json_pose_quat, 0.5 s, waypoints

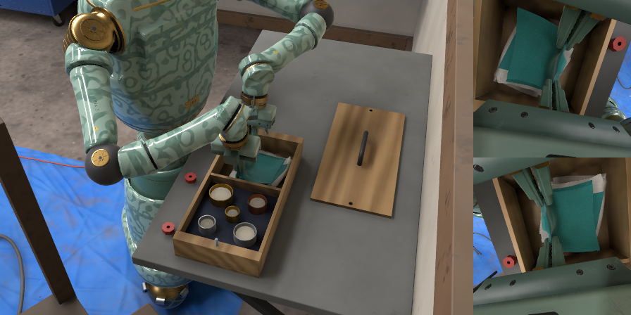R 429 -123 57, -9 24 -97, 93 35 0, 3. L 403 -46 57, 9 -23 -97, -93 -36 0, 4. Base. Camera 1017 -846 952, -47 57 -68, 78 63 -1
{"right": {"position": [0.429, -0.123, 0.057], "rotation": [0.108, -0.563, -0.816, -0.073], "gripper": 0.003}, "left": {"position": [0.403, -0.046, 0.057], "rotation": [0.071, 0.819, -0.560, 0.104], "gripper": 0.004}, "base": [0.000, 0.000, 0.000]}

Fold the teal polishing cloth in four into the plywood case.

{"right": {"position": [0.418, -0.127, 0.047], "rotation": [0.109, -0.563, -0.816, -0.072], "gripper": 0.000}, "left": {"position": [0.392, -0.051, 0.047], "rotation": [0.071, 0.819, -0.561, 0.104], "gripper": 0.000}}
